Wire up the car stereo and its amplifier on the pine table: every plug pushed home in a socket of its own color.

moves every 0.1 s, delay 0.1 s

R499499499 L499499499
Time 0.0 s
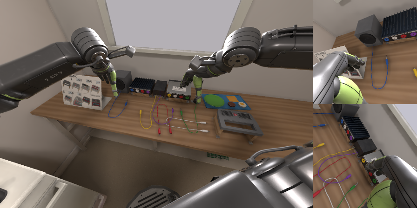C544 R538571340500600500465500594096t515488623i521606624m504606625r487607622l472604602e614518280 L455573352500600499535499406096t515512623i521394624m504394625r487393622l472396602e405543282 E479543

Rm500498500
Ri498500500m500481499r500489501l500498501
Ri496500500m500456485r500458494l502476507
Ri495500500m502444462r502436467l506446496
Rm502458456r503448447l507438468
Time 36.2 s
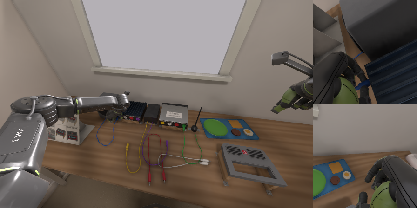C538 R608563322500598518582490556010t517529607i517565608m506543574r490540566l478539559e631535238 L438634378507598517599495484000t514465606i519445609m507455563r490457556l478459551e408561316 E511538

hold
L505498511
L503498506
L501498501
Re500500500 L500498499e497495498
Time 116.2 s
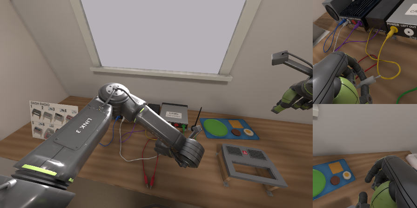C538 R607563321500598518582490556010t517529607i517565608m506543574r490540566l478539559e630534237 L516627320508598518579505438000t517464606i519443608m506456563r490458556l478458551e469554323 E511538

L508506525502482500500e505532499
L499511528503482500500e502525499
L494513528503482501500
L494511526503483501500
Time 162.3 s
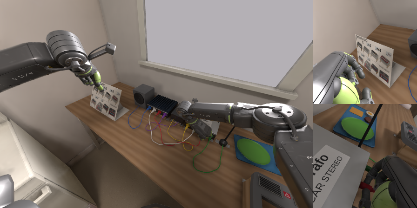C538 R568632344515598515581497441000t515537605i518558607m507545563r490543556l478542551e584558300 L442562357508598517553510416010t517471606i518435608m506457574r490460566l479461560e387536290 E511538

hold
R505500510
R506500511
R506500512
R506500512
hold
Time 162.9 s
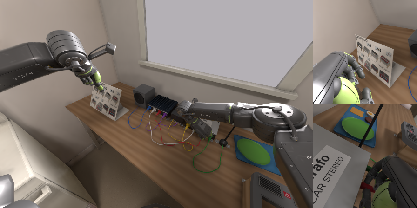C538 R568632344515598515581497441000t514537604i518558608m507545563r490543556l478542551e584558300 L442562357508598517553510416010t517471606i518435608m506457574r490460566l479461560e387536291 E511538

R505500510
R503500505
R501500500
R500500498
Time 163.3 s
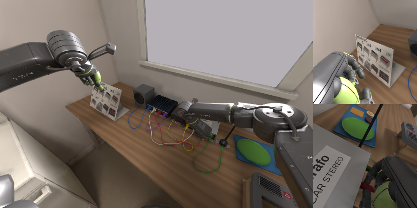C538 R568632344515598516581497441000t514537605i518558607m507545563r490543556l478542551e584558299 L442562357508598517553510416010t517471606i518435608m506457574r490460566l479461560e387536290 E511538

R500500497
R501500499
R502499500
hold
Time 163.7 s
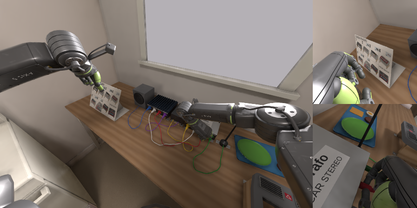C538 R568632342515598516581497441000t516537605i518557607m507545563r490543556l478542551e585557298 L441563356508598516553510416010t517471606i518435608m506457574r490460566l479461560e387536289 E511538

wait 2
Rt502510495i502489494
Rt500501500i500499500
R501500500t500498500i500502500
R501500500t501496501i500504500
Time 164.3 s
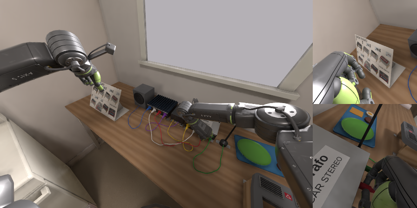C538 R568632342515598515581497441001t515536605i518557608m507545563r490543556l478542551e585557298 L442563356508598516553510416010t517471606i518435608m506457574r490460566l479461560e387536289 E511538

Rt501493501i499506499m500499503r500499502l500499501
Rt502492502i499506500m500499506r500496503l501497503
Rt503491502r500499505l500499504
Rt504491501i499505501m500500506r500499504l500499503
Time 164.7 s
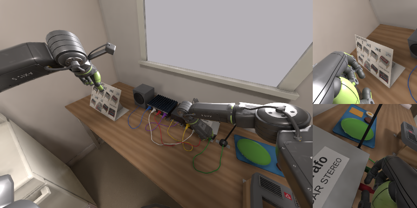C538 R568632342515598516581497441004t515534606i518561606m507544567r490541558l478540553e585557298 L441563356508598516553510416010t517471606i518435608m506457574r490460566l479461560e387536289 E511538

Rt505490501i499506502m500499505r499501505l500501504
Rt505489500i499507502m500499505r500499505l501499504
R498498500t506489500i499508503r500499504l501499504
R497492499t505488500i498509503r500500502
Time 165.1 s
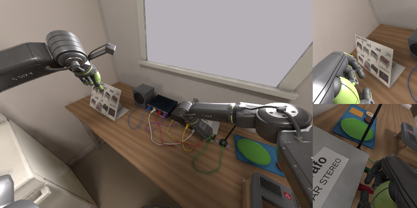C538 R568632342515598515581497441004t515533607i518561606m507543572r490541563l478540557e585557299 L441563356508598516553510416010t517471606i518435608m506457574r490460566l479461560e387536290 E511538

R492483497t505488499i498509503r500500501
R485475496t503490498i499504501
R476471496t499502498i501497499e486483503
R466472500t497508499i501496499e471478506
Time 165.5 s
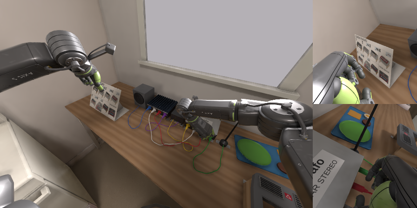C539 R565625341515598515581497441020t521521606i517569609m507543574r490540566l479539559e584554298 L441563356508598516553510416010t517471606i518435608m506457574r490460566l479461560e387536289 E511538

R459477505i501496499e462483507
R458482508t498505500e462496507
R462486508i500499500m500500501e468507506
R470489505e474511505
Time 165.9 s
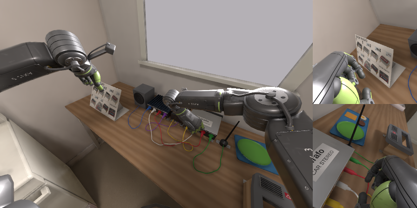C539 R546614343515598515581496441010t518529605i518565608m507543574r490540566l479539559e567549302 L442563356508598516553510416010t517471606i518435608m506457574r490460566l479461560e387536289 E511538

R481493503t500500501e483507502
R492497501501500501500e494503500
R499498499
Rt500500501
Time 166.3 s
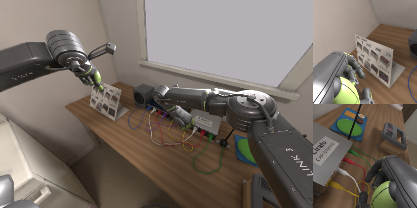C539 R539612345515598515581497441010t518529606i518565608m507543574r490540566l479539559e563550302 L442563356508598516553510416010t517471606i518435608m506457574r490460566l479461560e387536289 E511538

hold
hold
hold
hold
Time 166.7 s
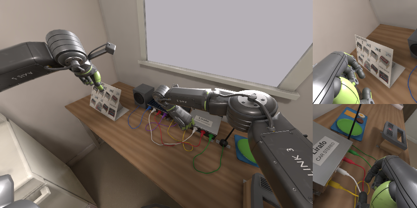C539 R539612345515598515581497441010t518529607i518565608m507543574r490540566l479539559e563550302 L442562356508598516553510416010t517471606i518435608m506457574r490460566l479461560e387536289 E511538

hold
hold
hold
hold
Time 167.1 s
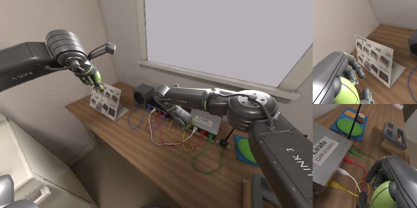C539 R539612345515598516581497441010t518529607i518565608m507543574r490540566l479539559e563550302 L442562356508598516553510416010t517471606i518435608m506457574r490460566l479461560e387536289 E511538

done
